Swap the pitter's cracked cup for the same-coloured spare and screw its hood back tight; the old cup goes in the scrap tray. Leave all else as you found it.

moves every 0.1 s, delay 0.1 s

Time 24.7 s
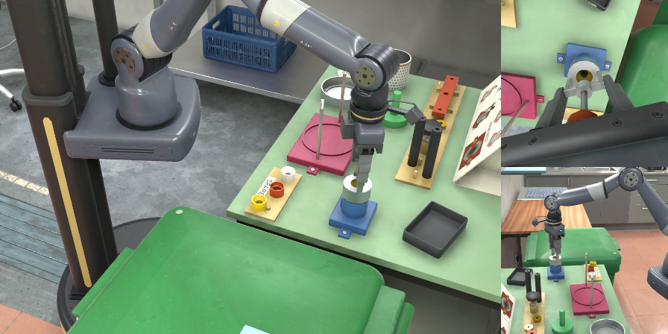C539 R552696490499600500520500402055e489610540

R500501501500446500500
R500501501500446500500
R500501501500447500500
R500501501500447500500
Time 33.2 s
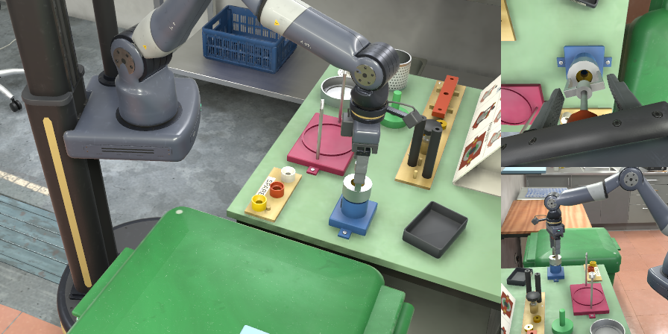C539 R552696490499600500486500401066e489610540

hold
hold
R499500502500500499478
hold
hold
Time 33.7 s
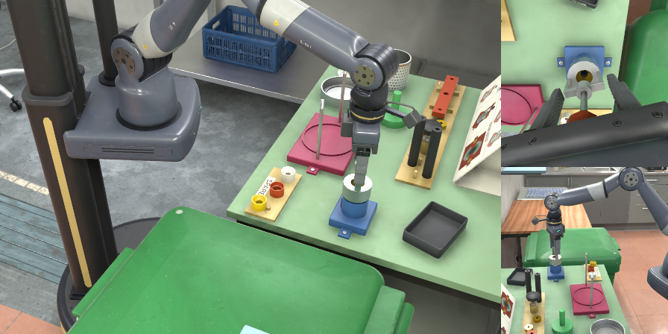C539 R552696490499600500486500401066e488609540

hold
hold
hold
hold
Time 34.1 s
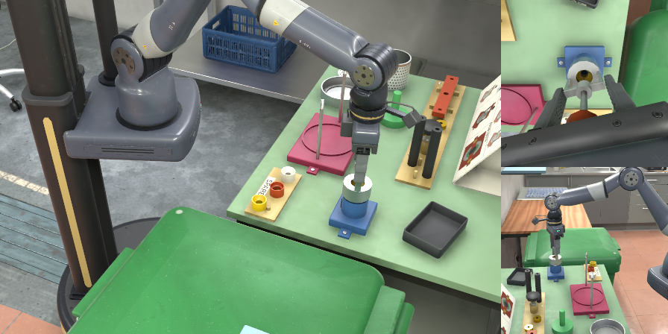C539 R552696490499600500486500401056e488609540

hold
R499500501500497500500
R500500501500492500500
R500500501499479500500
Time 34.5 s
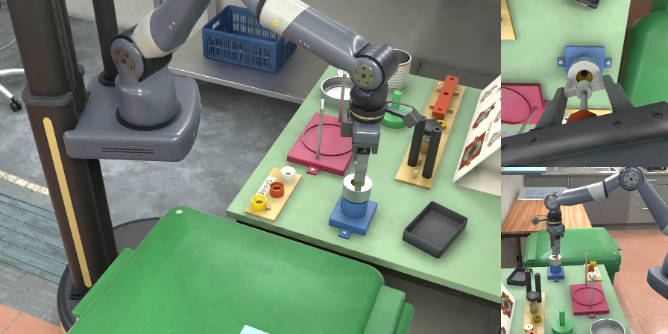C539 R552696490499600500495500400055e488609540

R500500501500461500500
R500500501500449500500
R500500501500446500500
R500500501500446500500
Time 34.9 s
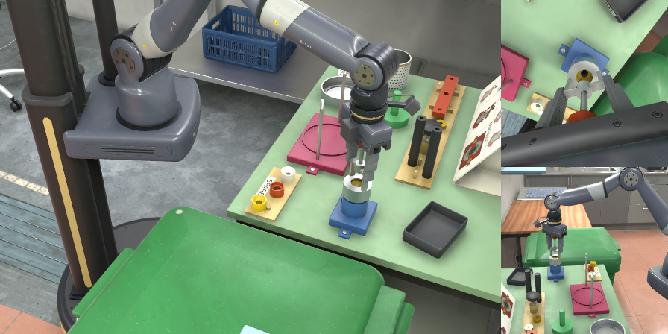C539 R552696490499600500556501417055e489610540

R500500501500445500500
R500500502500445500500
R500500502500445500500
R500500502500445500500
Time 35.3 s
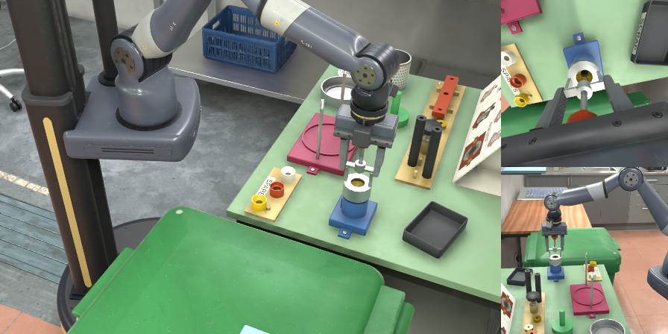C539 R553696490499600500600501494055e489610540

R500500502500445500500
R500500502500446500500
R499499502500446500500
R499499502501446500500
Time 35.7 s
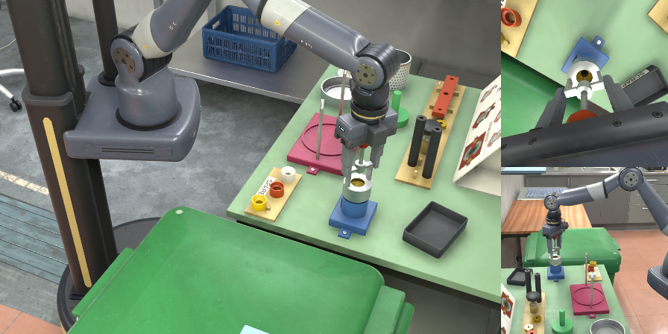C539 R553696490499600499579501561055e489610540

R499498502501446500500
R499498502501452500500
R499497502501463500500
R498497502500477500500
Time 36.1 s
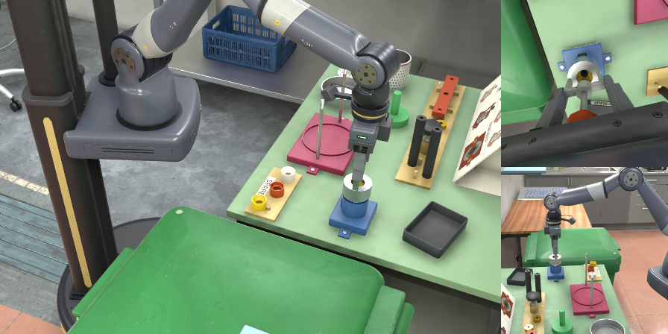C539 R553695490499600500517500599055e489610540

R498499502500490500500
hold
hold
R499494501500498500500
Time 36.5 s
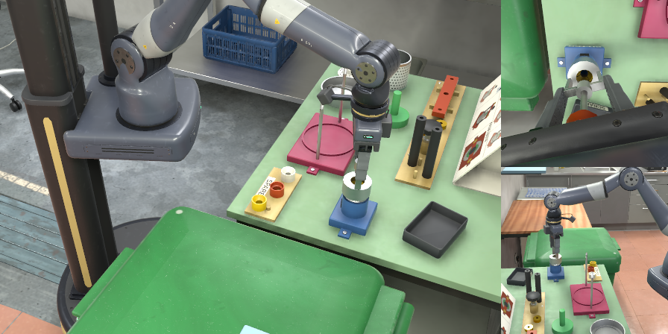C539 R553695490499600500512500599055e489609540

R499488502500494499500
R499482503500490499500
R500478506500488500500
R503484512500486500500
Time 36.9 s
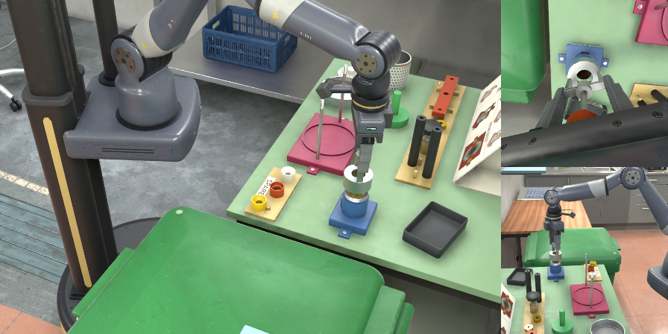C539 R553688491499600500499500600055e487607541

R505493518500484500500
R506499523500483500500
R506501526500482500500
R507503527500482500500
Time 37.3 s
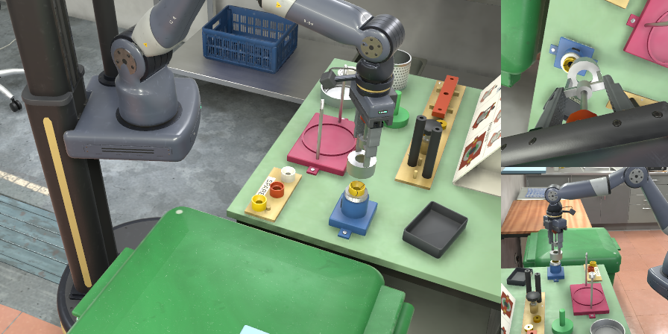C539 R556687500499600500473500596055e487605546

R507504526500483500500
R507505525500483500500
R506506525500483500500
R506507525500482500500
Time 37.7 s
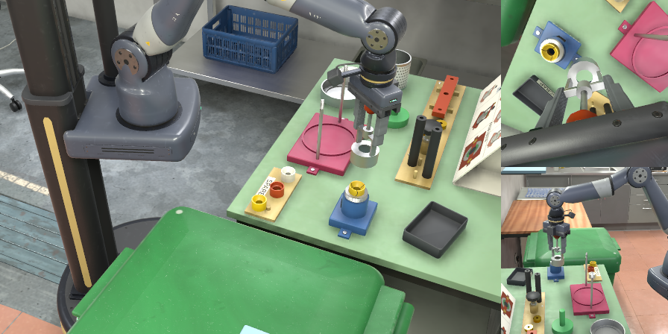C539 R560689512499600500446499584055e489605550

R506508525500482499500
R506510525500482500500
R507511525500483500500
R507513525500483500500
